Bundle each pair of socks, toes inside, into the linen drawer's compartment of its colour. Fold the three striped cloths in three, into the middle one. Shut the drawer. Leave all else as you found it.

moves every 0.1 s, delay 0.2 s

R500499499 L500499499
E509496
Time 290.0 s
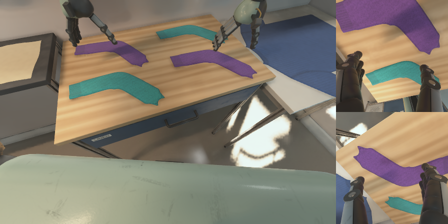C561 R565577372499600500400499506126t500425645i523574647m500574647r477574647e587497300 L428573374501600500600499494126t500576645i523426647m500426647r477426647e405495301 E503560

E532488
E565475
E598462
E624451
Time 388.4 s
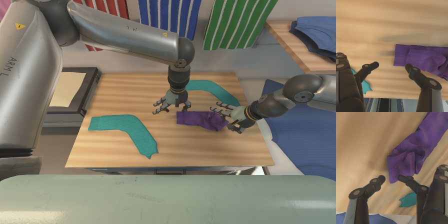C558 R569636322484596523444472578027t500475644i523599632m500520646r477602630e640544267 L508628337500600500600500498060t500540645i523400631m500462646r477400631e441528323 E500557

hold
hold
R499501499
R499503499
R499503499
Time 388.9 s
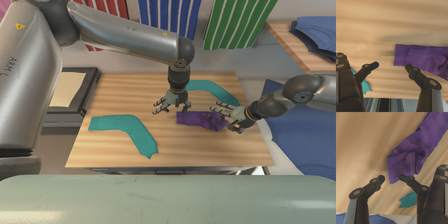C558 R569636322483596523444472578031t500474645i523599632m500523646r477603629e640544267 L508628337500600500600500498060t500540645i523400631m500462646r477400631e442528323 E500557

R499502499
R500503499
R500503499
R499503499
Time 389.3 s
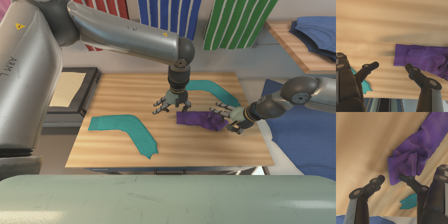C558 R569638322483596523444472578031t500474645i523599632m500523646r477603629e640544267 L508628337500600500600500498060t500540645i523400631m500462646r477400631e442528323 E500557

R499503499
R499503499
R499503499
R499503499
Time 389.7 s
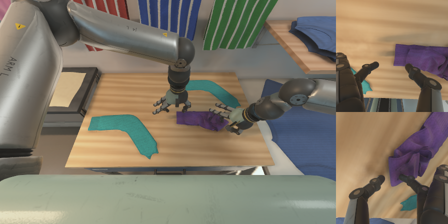C558 R570639322483596523444472578031t500474645i523599632m500523646r477603629e639545268 L508628337500600500600500498060t500540645i523400631m500462646r477400631e441528323 E500557

R499503499
R499503499
R499502499
R499501499
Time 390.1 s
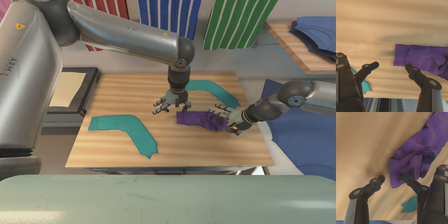C558 R569641322483596523444472578031t500474645i523599632m500523646r477603629e639545268 L508628337500600500600500498060t500540645i523400631m500462646r477400631e441528323 E500557

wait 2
R499501500i500503497m500499500
R498501501t500505499i500502498m500491498r500498502
R497501502t500515495i500499500m500477491r500495505
R497501502t500519493i500497502m500473488r500494505
R498499501t500524490i500496503m500469483r500494505
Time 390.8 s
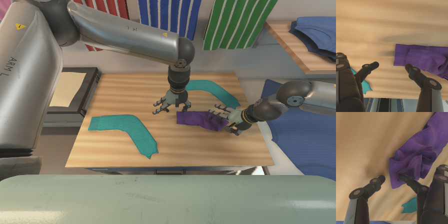C558 R569641323484596523444472578024t500477644i523599633m500519646r477602630e639545269 L508628337500600500600500498060t500540645i523400631m500462646r477400631e442528323 E500557

R498498501t500523489i500496503m500474484r500494505
R498498501t500520491i500498502m500478488r500494505
R498499501t500516493i500499501m500480489r500493505
Rt500512495i500499500m500484492
